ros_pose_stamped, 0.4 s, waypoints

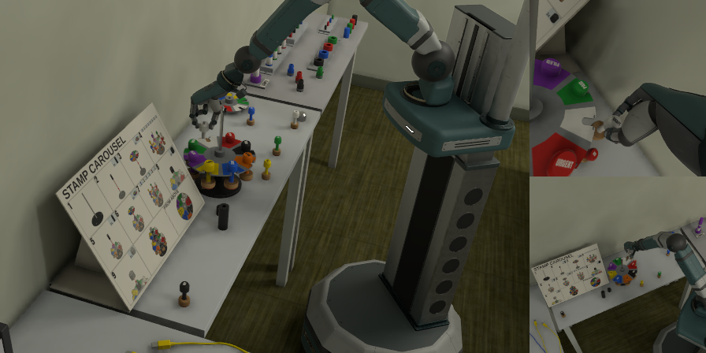R 643 -197 129, 0 0 -100, 94 -34 0, 13, tips 15 26 124, 16 64 126, 7 45 63. Base. Camera 1074 1407 1071, -31 -77 -55, -95 31 9
pose: {position: {x: 0.6430, y: -0.1974, z: 0.1292}, orientation: {x: -0.820, y: -0.573, z: 0.001, w: 0.001}}
gripper: {position: 0.0132}
thumb: {thumb_x: 0.0152, thumb_y: 0.0263, thumb_z: 0.1242}
index: {index_x: 0.0160, index_y: 0.0642, index_z: 0.1255}
middle: {middle_x: 0.0066, middle_y: 0.0449, middle_z: 0.0627}
base: {forward: 0.0000, left: 0.0000, turn_left: 0.000}

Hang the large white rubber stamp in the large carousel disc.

pose: {position: {x: 0.6456, y: -0.1922, z: 0.1265}, orientation: {x: -0.819, y: -0.574, z: -0.001, w: -0.002}}
gripper: {position: 0.0000}
thumb: {thumb_x: 0.0161, thumb_y: 0.0376, thumb_z: 0.1215}
index: {index_x: 0.0174, index_y: 0.0531, index_z: 0.1225}
middle: {middle_x: 0.0066, middle_y: 0.0450, middle_z: 0.0627}
base: {forward: -0.0001, left: 0.0000, turn_left: 0.000}
